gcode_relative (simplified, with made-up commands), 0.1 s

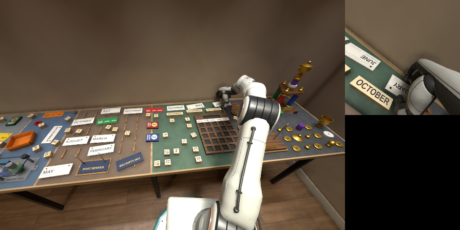R 835 -195 783, 0 1 -100, 98 21 0, 30, tips 23 31 157, 24 101 157, 9 64 91, -14 59 81, -31 59 74. Base. Camera 25 158 1433, 72 3 -70, 3 -100 0

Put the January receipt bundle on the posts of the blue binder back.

G91 G1 X-0.1 Y0.1 Z19.3 A0.0 B0.0 C0.0 S14.9
